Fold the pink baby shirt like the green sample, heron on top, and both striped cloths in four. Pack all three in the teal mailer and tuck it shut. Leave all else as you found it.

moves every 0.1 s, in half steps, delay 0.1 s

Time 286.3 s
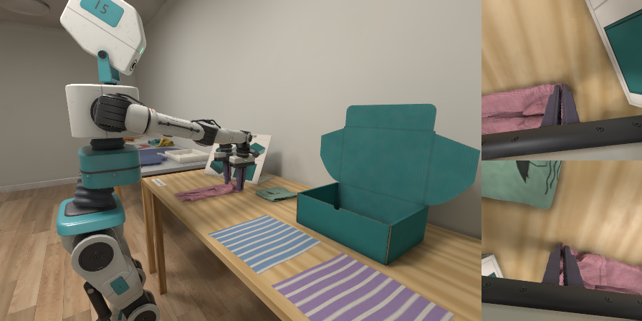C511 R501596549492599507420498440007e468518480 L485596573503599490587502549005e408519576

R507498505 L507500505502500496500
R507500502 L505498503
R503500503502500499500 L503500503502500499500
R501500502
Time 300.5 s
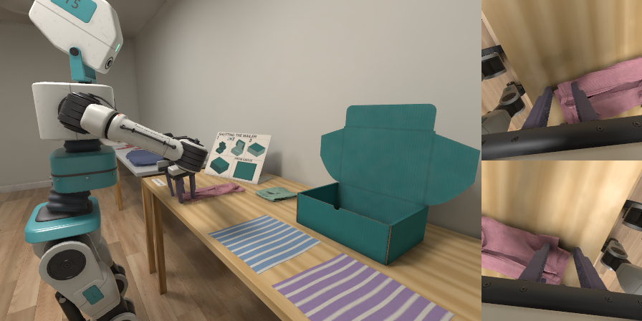C511 R440597516501598518424513436051e463531432 L426597536518598493589487543041e356530589

hold
hold
hold
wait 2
R501502502503502500500
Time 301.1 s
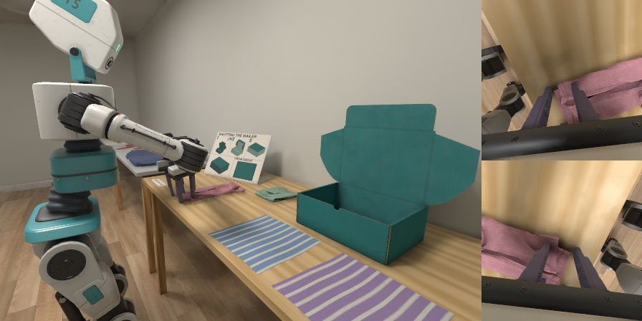C511 R440597516500598518425512435051e463531432 L426597536518598493589487543041e356530589

R501504502 L501502502
hold
R500506503 L501504502
hold
R500506503500500500495 L500504500500500500496
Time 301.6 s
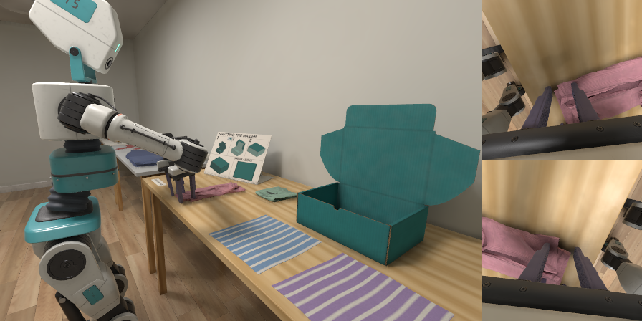C511 R440597516500598519424512436051e463531431 L426597536518598493589487543041e356530589

R500504503 L501502502
R503504503502500499491 L504502502500500500493
R504504505 L504502502500500500495
R504502505500500500493 L507502502500500500493
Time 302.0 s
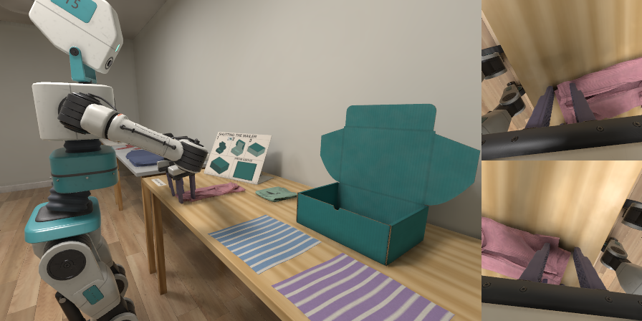C511 R441597516500598519424512436042e463531432 L426597536517598492589487543032e357530589

R505502506
R505502506502500499496 L504500502500500500497
R505502506 L504502502
R504502505500500500494 L506502501499500498497
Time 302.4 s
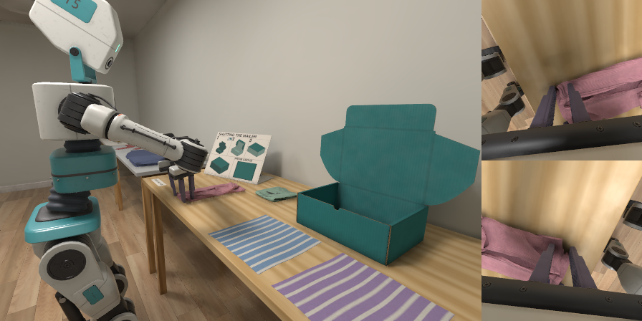C511 R441597517500598518424512436032e463531432 L427597536517598493589488543025e357530589

R505504506 L504502502
R505502506500500500496 L504502502500500500495
L505504503
R505502506503500500494 L506502501500500500496
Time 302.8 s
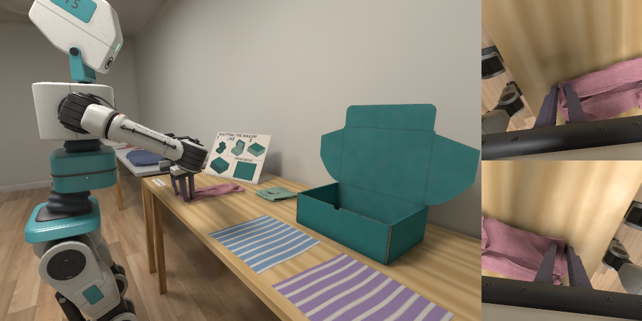C511 R442598518500598518424512436022e463531433 L428598537517598492589488543018e357530589

R504504505 L505502503
R505504503500500500496 L504502502500500500497
R507504505 L504504502
R505502503500500500495 L504504502500500500497
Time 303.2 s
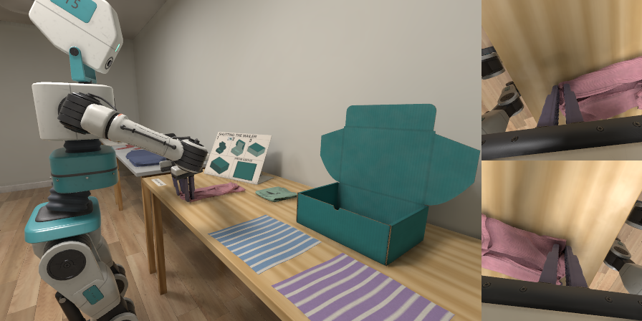C511 R443598518500598519424512436013e463531433 L428598537517598492589488543011e358530589

R505504503 L505502503
R504504502500500500497 L504502502500500500497
R503504503 L503504503
R504504502 L503504503
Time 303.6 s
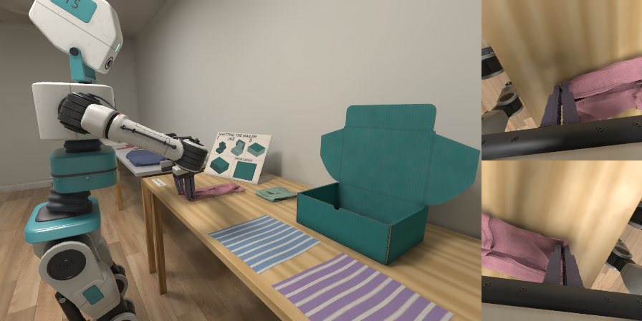C511 R444597519500598519424512436005e463531434 L429598537518598492589487543005e358530589

R505504503 L504504502
R505504503 L504504502
R504504502500500500490 L503504503500500500490
hold
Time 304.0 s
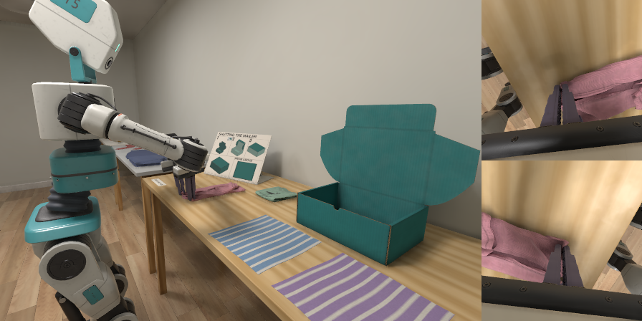C511 R445597520500598519424512436005e463531434 L430598537518598492589487543005e358530589

L501504502
hold
hold
R502500499 L501498502
R502492499 L501490502
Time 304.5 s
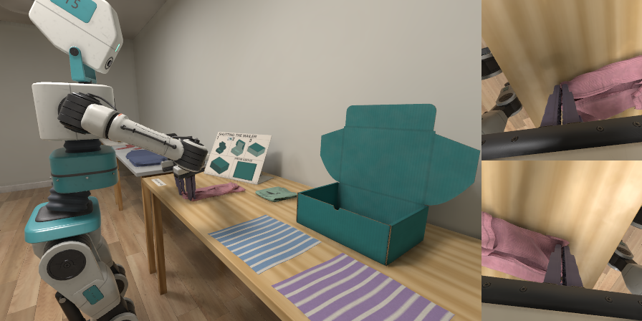C511 R445597520500598520424513436004e463531434 L430597538518598492589487543004e359530589

R506478501497502500500 L503476503501500502500
R507468502 L504464505
R507464505 L507458505
R507464505 L511460507
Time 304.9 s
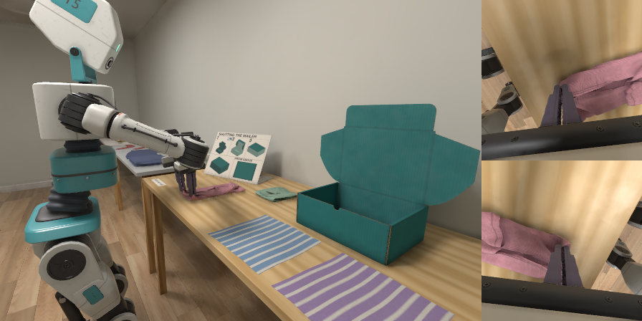C511 R446591521500598518424512436004e464528435 L431591539517598493589487543004e360527589

R511466507498500501500 L512460508500502503500
R514468507497498503500 L514462511498502504500
R516470510497498503500 L519464513497500503500
R514472511498500504500 L520466515497500503500
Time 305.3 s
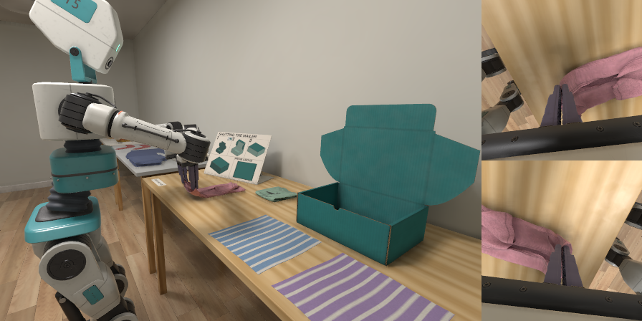C511 R449584522499599517424510435004e465524438 L434582541515598491590490543004e363523589

R517472512497500505500 L521470516498500504500
R520474512497500505500 L523472515497500505500
R521478514497500505500 L524472517495500507500
R520480515495500507500 L524476517495502507500
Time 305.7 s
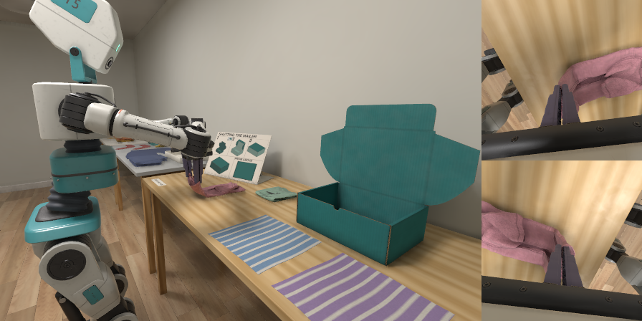C511 R453578525494599515424505435004e465520441 L439575544511599489590495543004e367519588

R517486512 L520484515497502505500
R511490507498500501500 L513490510
hold
R501498502
